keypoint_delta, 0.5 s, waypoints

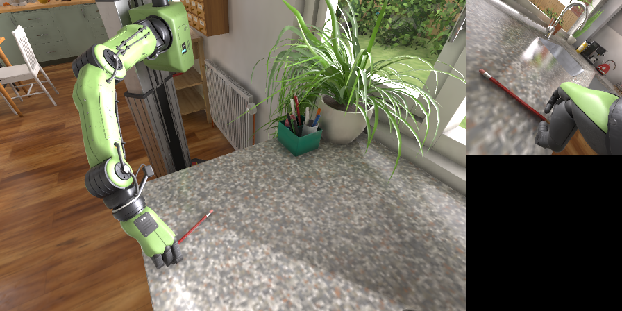R -181 531 264, -5 100 -6, 78 0 -62, 9, tips 18 30 106, 18 65 108, 6 43 74, -10 40 66. Camera 533, -3 66 75, 100 5 0

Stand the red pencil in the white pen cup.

R502508503500500492492500496t500500500i500500500m500500500r499500500
